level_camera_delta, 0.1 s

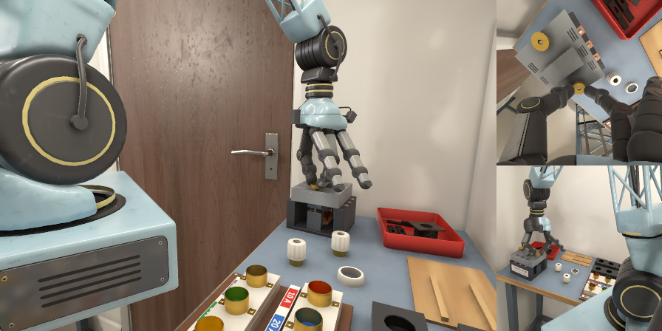R 158 131 613, 1 100 -3, 33 -3 -95, 16, tips 0 -21 175, 30 119 162, 0 19 178, -30 118 163. Camera 264, 0 17 99, 100 0 0

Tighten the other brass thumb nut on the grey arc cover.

R499502500500526500485t500503499i500500500m500493497r500499501
